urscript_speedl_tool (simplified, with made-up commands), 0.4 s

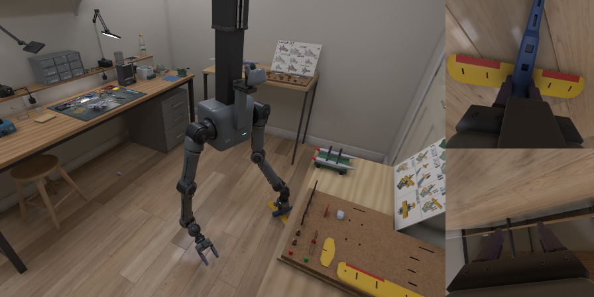R -49 1415 916, 56 47 -68, 77 0 64, 70. L 481 1500 1388, 0 100 0, 44 0 -90, 32. Base. Camera 1534, 1 55 84, 100 -1 0

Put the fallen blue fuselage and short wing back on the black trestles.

right: speedl(in_tool([0.000, 0.000, 0.000, 0.00, 0.00, 0.00]), a=5)
right: rq_move(66)
left: speedl(in_tool([0.018, 0.000, -0.071, -0.07, 0.13, 0.15]), a=5)
left: rq_move(195)
set_base([0.000, 0.000, 0.000])
